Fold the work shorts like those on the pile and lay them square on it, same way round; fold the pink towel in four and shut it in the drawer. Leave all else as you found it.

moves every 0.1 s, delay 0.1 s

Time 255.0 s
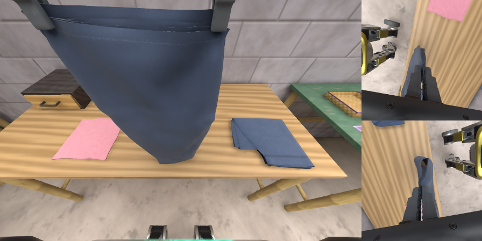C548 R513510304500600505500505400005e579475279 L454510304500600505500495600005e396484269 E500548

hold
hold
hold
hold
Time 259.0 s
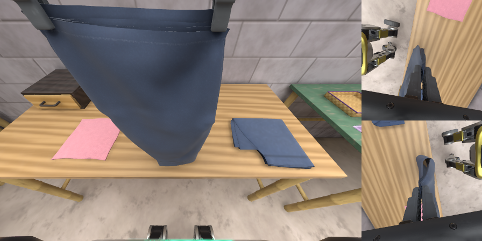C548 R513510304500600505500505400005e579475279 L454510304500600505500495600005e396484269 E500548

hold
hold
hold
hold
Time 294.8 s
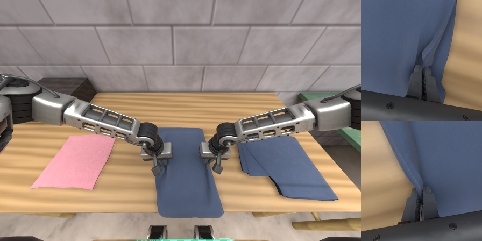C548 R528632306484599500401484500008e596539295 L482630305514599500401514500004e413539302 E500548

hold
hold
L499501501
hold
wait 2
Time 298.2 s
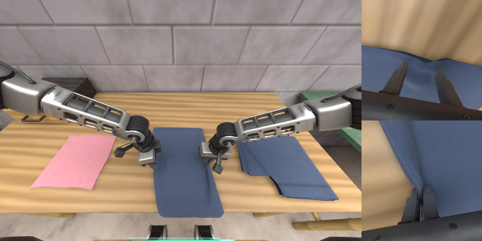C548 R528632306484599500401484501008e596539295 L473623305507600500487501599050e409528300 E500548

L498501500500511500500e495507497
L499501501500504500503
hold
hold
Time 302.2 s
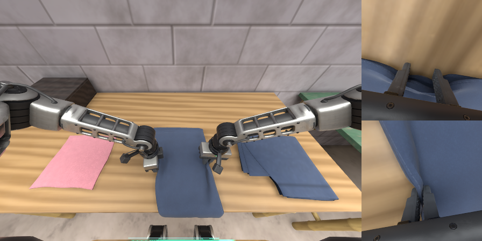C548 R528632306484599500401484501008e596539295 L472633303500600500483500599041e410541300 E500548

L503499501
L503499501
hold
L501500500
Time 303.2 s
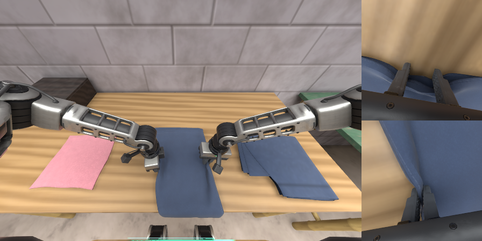C548 R528632306484599500401484501008e596539295 L472632303500600500483500599041e410541300 E500548

L487497501500499500503
L491492502500493500500
L493488502500486500503
L495487501500483500500
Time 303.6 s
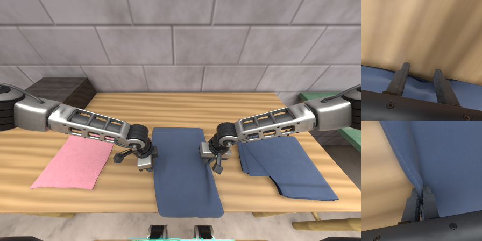C548 R528632306484599500401484500008e596539295 L467631304500600500479500598044e405540297 E500548

L497489501499482500500
L499493501499482500500e496497498
L500497501500481500503e498499499
L500500501500481500500
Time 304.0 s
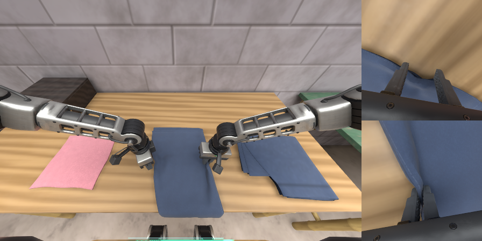C548 R528632306484599500401484501008e596539295 L465626304500600500455500589047e402538295 E500548

L500501501500481500500
L500501501500481500500
L500500500500481500504
L501500501500481499500
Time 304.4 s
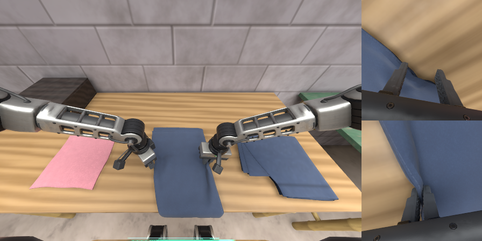C548 R528632306484599500401484501008e596539295 L465626304500600500431500573050e401540294 E500548

L501500501500481499500
L500501501499481500500e500501500
L501500501499481500503
L501500501500481500500
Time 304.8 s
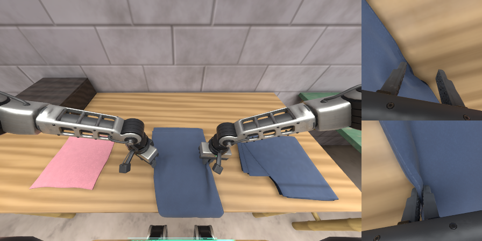C548 R528632306484599500401484500008e596539295 L466626304501600500414501550054e400541294 E500548

L501500500500481500500
L501500500500481499500
L501501500500482499504
L501501500500482500500
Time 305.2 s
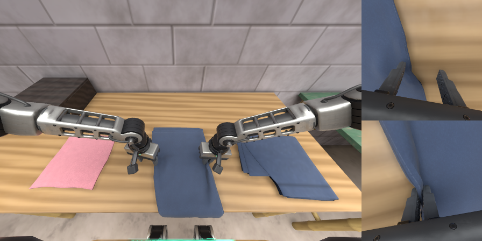C548 R528632306484599500401484500008e596539295 L466626305501600500403501524057e400542293 E500548

L502500500500482500500
L501500500500489500500
L500500501500496500500
hold
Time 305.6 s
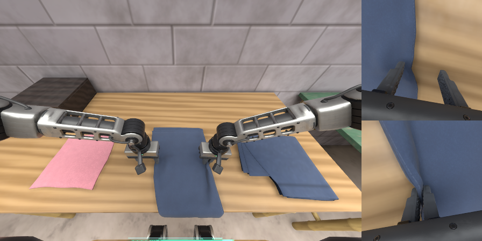C548 R528632306484599500401484500008e596539295 L467626304502600500400502501061e400544292 E500548

hold
L501506500
L502512500
L501513500
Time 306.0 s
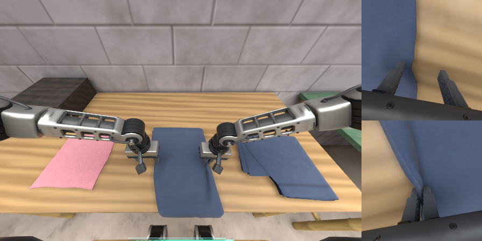C548 R528632306484599500401484500008e596539295 L467627305502600500400502500061e400545293 E500548

L501510500
L501507500
L500505501e502499502
L500504501
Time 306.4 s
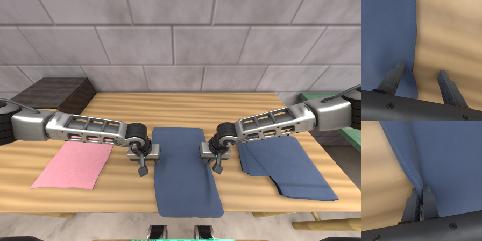C548 R528632306484599500401484501008e596539295 L467631304502600500400502501061e401547293 E500548

L500503501
L501502500
L502501500
L503501500
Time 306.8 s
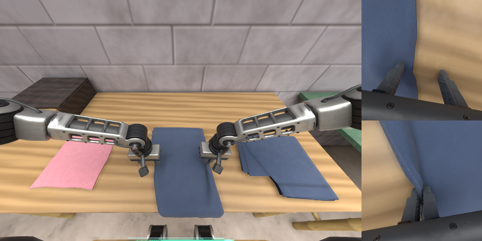C548 R528632306484599500401484500008e596539295 L467632305502600500400502501060e402547293 E500548

L503501500
L504500501
L505500501
L505501500
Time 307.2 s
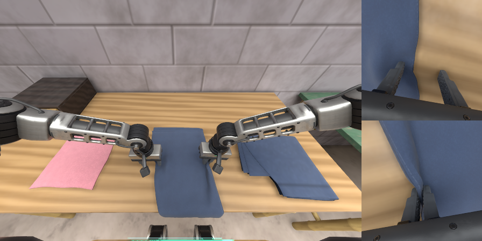C548 R528632306484599500401484501008e596539295 L469632305502600500400502501060e403547294 E500548

L505501500
L505501500
L506501500
L507501500
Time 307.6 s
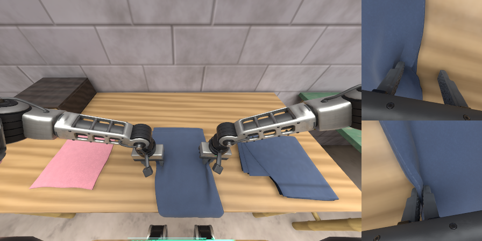C548 R528632306484599500401484501008e596539295 L471632304502600500400502500060e404548295 E500548

L508501500
L508500501
L508500501
L509501501
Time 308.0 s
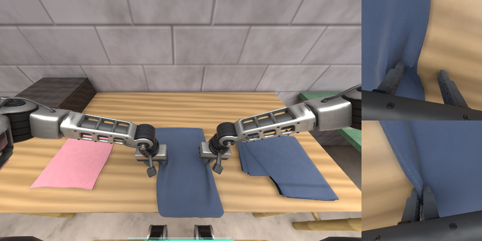C548 R528632306484599500401484501008e596539295 L474632304502600500400502501060e407549296 E500548

L509501500
L506500500
hold
hold
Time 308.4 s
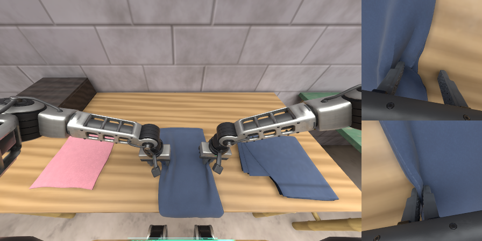C548 R528632306484599500401484501008e596539295 L477632304502600500400502501060e410549298 E500548

hold
L502501501500500500490
L505501501500500500478
L507501500
L507501500500500499488
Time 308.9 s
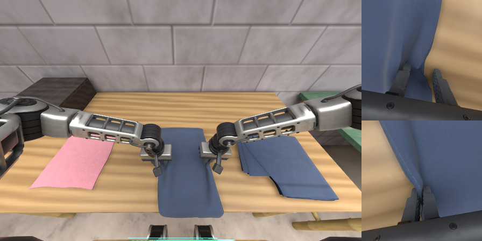C548 R528632306484599500401484501008e596539295 L478632305502600500400502501038e411550298 E500548

L507501500
L507501500499500499490
L507500500499500498500
L506501500500500498500
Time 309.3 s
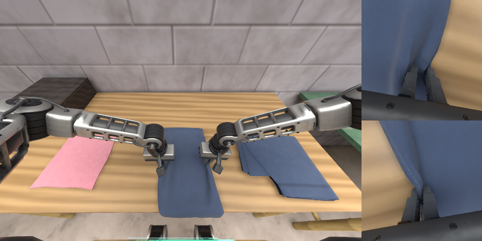C548 R528632306484599500401484501008e596539295 L481632304503600500400503500016e413551299 E500548

hold
L502501500500500498500
L501501501500500494500
L500501501500500490500
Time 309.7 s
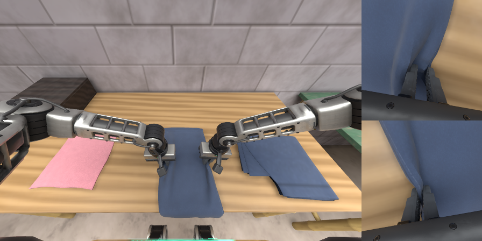C548 R528632306484599500401484501008e596539295 L483632304506600500400506500016e413551298 E500548

L499501500500500489500
L499502501500500489500
L500502501500500493500
L500501500500500498504
